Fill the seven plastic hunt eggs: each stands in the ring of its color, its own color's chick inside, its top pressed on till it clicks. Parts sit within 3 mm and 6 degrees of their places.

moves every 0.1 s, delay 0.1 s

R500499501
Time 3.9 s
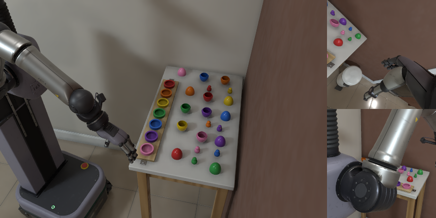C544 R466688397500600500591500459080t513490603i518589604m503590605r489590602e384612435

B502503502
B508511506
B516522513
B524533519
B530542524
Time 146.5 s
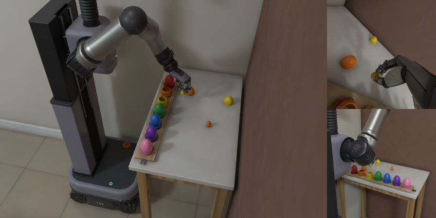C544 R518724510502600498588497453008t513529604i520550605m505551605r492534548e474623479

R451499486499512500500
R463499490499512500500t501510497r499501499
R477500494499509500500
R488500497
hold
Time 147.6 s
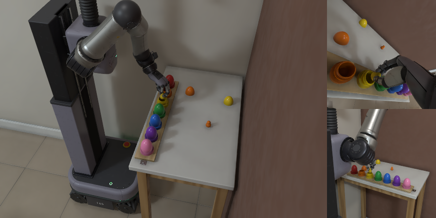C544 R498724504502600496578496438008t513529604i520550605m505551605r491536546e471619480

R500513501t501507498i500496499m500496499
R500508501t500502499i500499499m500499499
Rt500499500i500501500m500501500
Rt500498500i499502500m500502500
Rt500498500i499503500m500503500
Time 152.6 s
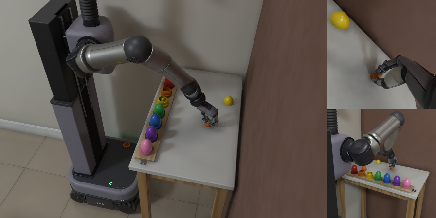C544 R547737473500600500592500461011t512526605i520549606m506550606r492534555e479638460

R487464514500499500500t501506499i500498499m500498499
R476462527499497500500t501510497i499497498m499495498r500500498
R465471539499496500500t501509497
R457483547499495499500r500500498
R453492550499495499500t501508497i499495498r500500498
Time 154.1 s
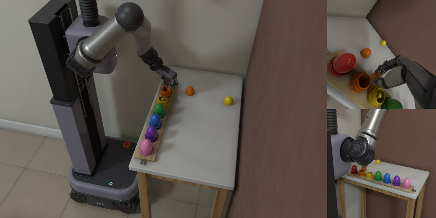C544 R505724518504600498597496475008t512528604i520548605m505550606r492535548e472621480

hold
R497499504500499500500m500495498
hold
R500499501
hold
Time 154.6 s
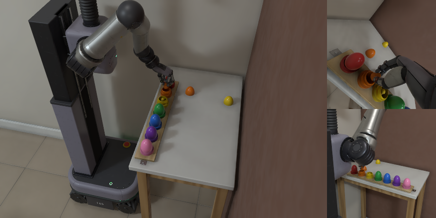C544 R502724521504600497597496477008t512528604i520548605m505550605r492536547e473621483

hold
hold
R500500500
hold
R500500499
hold
R500500500
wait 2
R500507501
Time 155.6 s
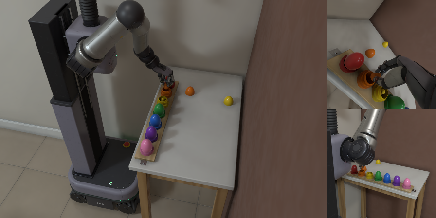C544 R503724520504600497597496477008t512528604i520548605m505550605r492536547e473621483

R500513501501500501500
R500516501
R500514501t501507498i500497499m500496498
Rt500502500i500499500m500499500
Rt500499500i500501500m500501500
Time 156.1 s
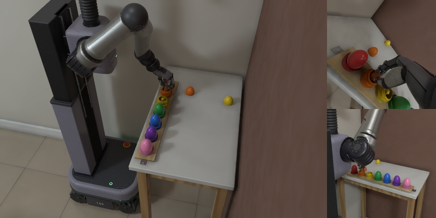C544 R503729521503600498597497477008t512528604i520548605m505550605r492536547e475623484

Rt500498500i500502500m500502500
Rt500498500i500502500m500502500
hold
Rm500501500
Rt501500500i500503500m500501500r500499503
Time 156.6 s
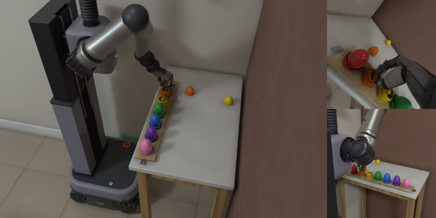C544 R503729521503600498597497477013t512525604i520550605m505552605r492536547e476624485

Rm500501500r500499504
Rr500499504
Rr500499505
Rr500499504
Rr500499504
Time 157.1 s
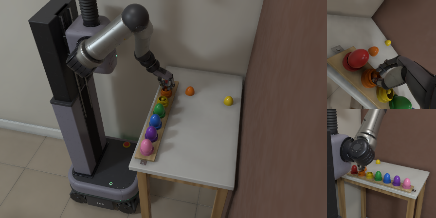C544 R502729521503600498597497477015t513525604i520553605m505553605r492534553e476624485

R501499501
R504492502
R511486503t500496500i500505500m500505500
R525485506t500487500i500513500m500513500
R540490509501500501500t500483500i500517500m500517500
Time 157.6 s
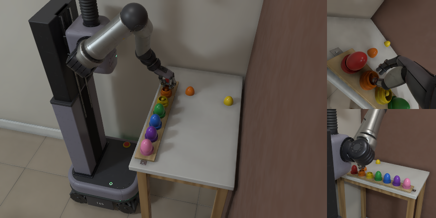C544 R504727521503600498597497477019t513523604i520555605m505556605r492534556e475623484

R551496511
R556499512
R553502512501500501500e515517504
R546504510501500501500
R533509508
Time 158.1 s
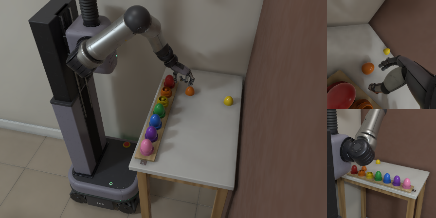C544 R524726525501600499597499477050t513508604i520571605m505571605r492534556e478626485

R522512505501500501500
R511511503
hold
hold
hold
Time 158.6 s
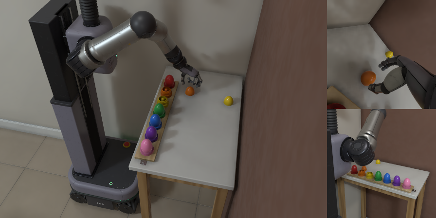C544 R531730527500600500597500477051t513508604i520571605m505571605r492534556e482631486

hold
R500514501
R500527501t500502500i500499500
R500532501t500507500i500497500m500497500r500500499
R500526501t500504500r499500500
R500516500t500511500i500489500m500489500r499500500
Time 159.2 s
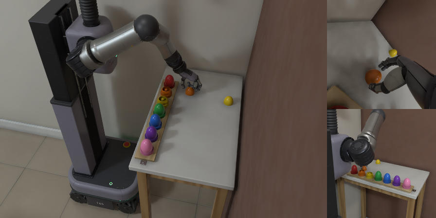C544 R531737527500600500597500477046t513511604i520569605m505570605r492534555e484635488

R499509500t500511500i500488500m500488500r500500501
Rt500504500i500494500m500494500r501500500
R499501500t500504499i499500499m500500499r501500499
R498490500t501511498i499499499m500498498r500500497
R496478500t501514497i499496499m500496498
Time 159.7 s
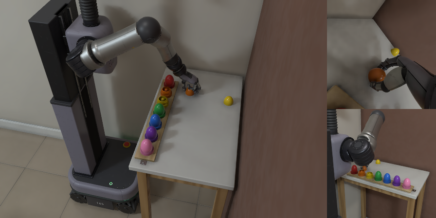C544 R531740527500600500597500477036t513515604i520563605m505564605r492534555e486638489

R487464497500500501500r500500497
R474458494501500503500t501513497i499492499m500492498
R459465490501500505500t501512498m500491498r500500498e475467477
R449477487501500506500r500500498e476473477
R446488487501500506500t501513498r500500498e480480480
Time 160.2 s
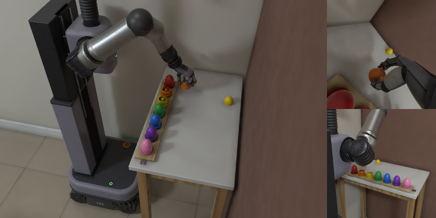C544 R523727525497600501597503477033t513517604i520563605m506563605r492534551e480628485

R450495488501500506500e484485483
R458498490501500506500t501514497i500494499m499494499r500501498
R468500492501500505500
R480500496501500504500
hold
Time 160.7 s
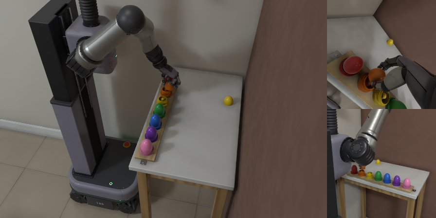C544 R505725521490599503597510477033t513517604i520562605m505563605r492535548e473622478

Rm500493498r500501499
hold
hold
R499503501t501517496i499492498m500491497
R498505501t502526492i498487497m500487496
R497507501t502528491i498486497m500486495
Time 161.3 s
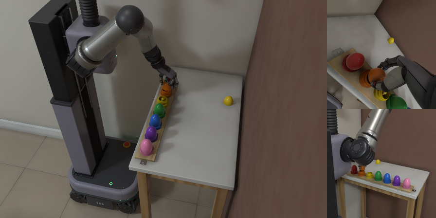C544 R504725520488599503597512477034t513517604i520563605m505564605r492536547e473622477

R498506501t502529491m500485495
R497504501i499486497
R497503501
R496503501499500497500
R497504502498500493500
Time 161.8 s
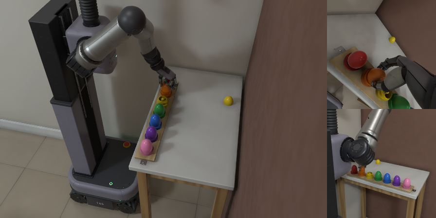C544 R503728521488599503597512477033t511517604i521562605m506563605r492536547e474623478

R498505502497500490500t504529490r500501499
R499505502497500490500
R499507501
R499508501
R499510500
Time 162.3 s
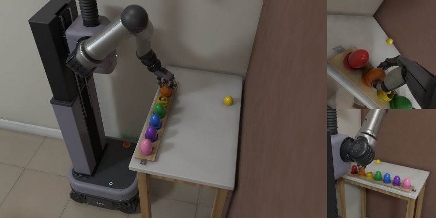C544 R502729521499600500597501477033t511517604i521562605m506563605r492537547e476624483

R500512500t505529491
hold
hold
hold
R500510500500500501500
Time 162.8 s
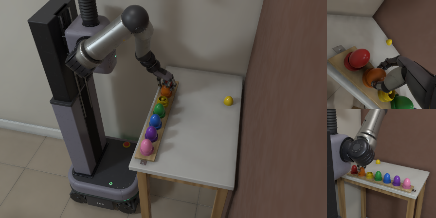C544 R502730521501600500597499477033t511516604i521562605m506564605r492537546e477625484

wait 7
R500504499t502518496i499492499m499491498
R500500500t500503500i500499500m500498500
R500499500t500499500i500501500m500501500
R500497500t500498500i500502500m500503500
R500486500t500497500i500504500m500504500
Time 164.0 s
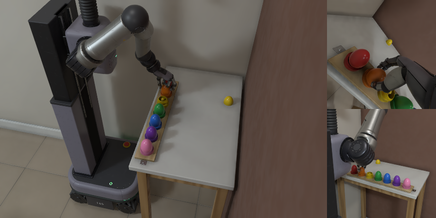C544 R502730521500600500597500477036t511515604i521563605m505564605r492537546e476625483

R503474500t501493500i500506500m500506500r500499501
R517467498500503500500t501490500i499509500m500508500r500498505
R533469495500506500500t501493500i499506500m500504500r500498506
R551479493500509500500t501497500m500502500r500498506
R563488491500510500500t501501500i500499500m500498500r500499504
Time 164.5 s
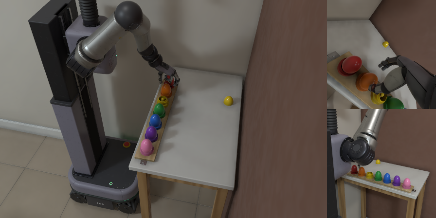C544 R506721520500600500597500475053t512506604i520572605m505573605r492535550e471620480

R569495490500510500500i500499500r500500503e517517498
R571498490500510500500m500499500r500500502
R571499489500509500500t500501500
R571500489500509499500
R571500489500510499500e525532507
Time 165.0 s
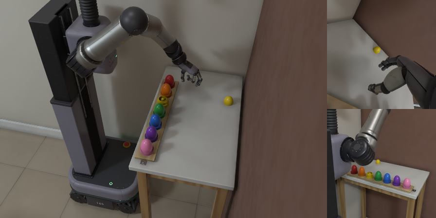C544 R532718516499600500592501462052t512507604i520571605m505571605r492534555e476625479

R571501490500510499500e526537509
R571504490500510499500e527543512
R569508490500510499500e527549517
R561516491500510499500
R550523493500510499500
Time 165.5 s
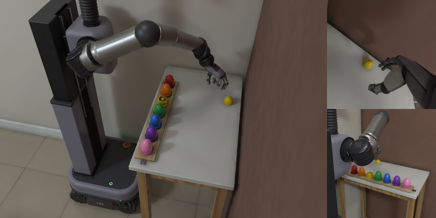C544 R560720512499600500587501450051t512507604i520571605m505571605r492534555e487640483

R533526496500510499500
R519525498500509499500
R508518500500507499500
hold
hold
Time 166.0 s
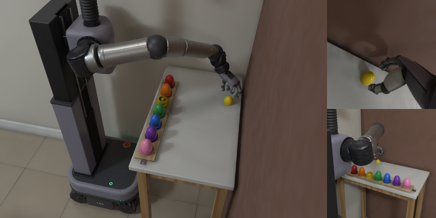C544 R574729510499600500580501439051t512507604i520571605m505571605r492534555e493657491

hold
hold
R499514500
R499526500
R499532500t500505500i500497500m500498500
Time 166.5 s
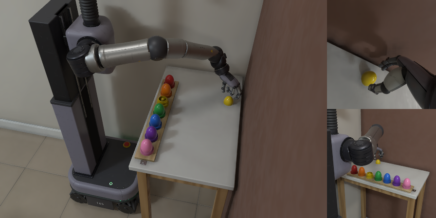C544 R574731510499600500579501438051t512507604i520571605m505571605r492534555e493658492

R500526500t500504500m500497500
R500517500t500511500i500489500m500489500
Rt500511500i500488500m500488500
R499504501t500511500i500489500m500488500
R499499501t501503500i499500500m500501500
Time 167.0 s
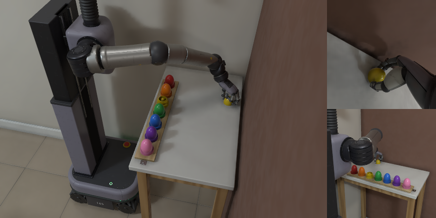C544 R575740510500600500578501438036t512514605i521563606m505563606r492534555e494665493

R498489501t501509498i499499499m500500499r500500498
R495476500t502515497i499497499m500497498e498480491
R483463498500501500500t501513497i499494499r500500497e494460483
R468458497501501501500t501514497i499490498m500491497e489446477
R451465496501502501500r500500498e483440474
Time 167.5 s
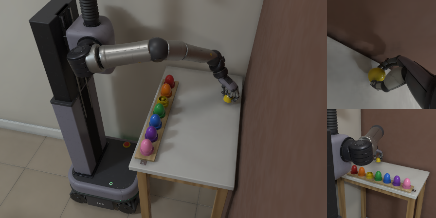C544 R572733509500600500578501438034t513517604i520564606m505564605r492534553e493660491

R440477495502502502500m500491498r500500498
R432488494502502503500r500500498
R429494493502502503500
R428498493502502503500m499493498r500500498e477462482
R428499494501502503500e477467484
